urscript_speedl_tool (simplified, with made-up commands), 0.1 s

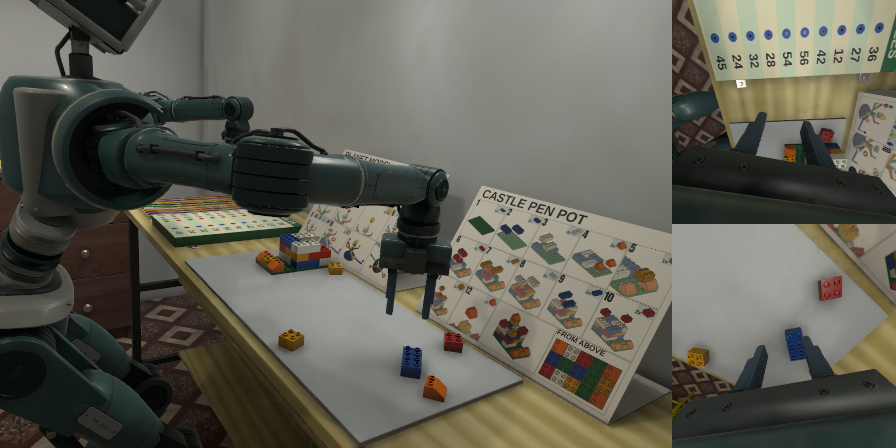R 147 344 775, 0 100 0, 99 0 -14, 48. L -245 278 1317, 0 100 0, 96 0 29, 48. Base. Camera 441, 2 26 97, 100 -8 0

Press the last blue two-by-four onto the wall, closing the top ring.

right: speedl(in_tool([-0.038, 0.029, 0.109, 0.00, -0.01, 0.11]), a=5)
right: rq_move(143)
left: speedl(in_tool([0.000, 0.000, 0.000, 0.00, 0.00, 0.00]), a=5)
left: rq_move(143)
set_base([0.000, 0.000, 0.00])
